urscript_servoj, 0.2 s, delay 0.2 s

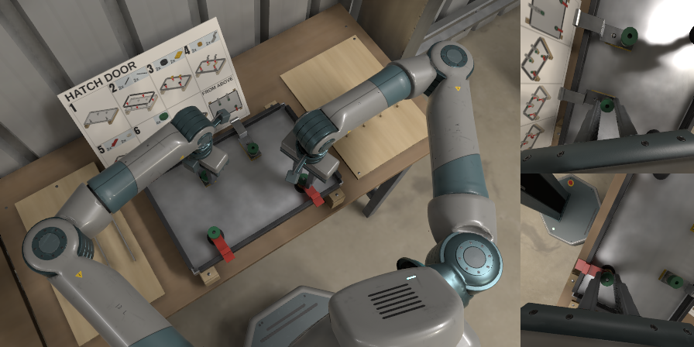R joints 88 41 -83 134 -88 96 165, 434 -160 89, 0 0 -100, 95 31 0, 27. L joints 93 21 -93 101 -88 88 -165, 579 39 73, 0 0 -100, -91 -42 0, 28. Torso joints 670. Base. Camera 138 155 1169, 31 -20 -93, -53 -85 0
servoj([1.5285, 0.7152, -1.4406, 2.3440, -1.5283, 1.6673, 2.8792]) # right
rq_move(202) # right
servoj([1.6206, 0.3721, -1.6157, 1.7630, -1.5350, 1.5340, -2.8856]) # left
rq_move(198) # left
set_torso([0.670])
set_base([0.000, 0.000, 0.0000])

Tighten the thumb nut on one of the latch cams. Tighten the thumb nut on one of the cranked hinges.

servoj([1.5298, 0.7170, -1.4391, 2.3469, -1.5247, 1.6673, 2.8992]) # right
rq_move(174) # right
servoj([1.6214, 0.3710, -1.6146, 1.7607, -1.5331, 1.5365, -2.9014]) # left
rq_move(174) # left
set_base([0.000, 0.000, 0.0002])
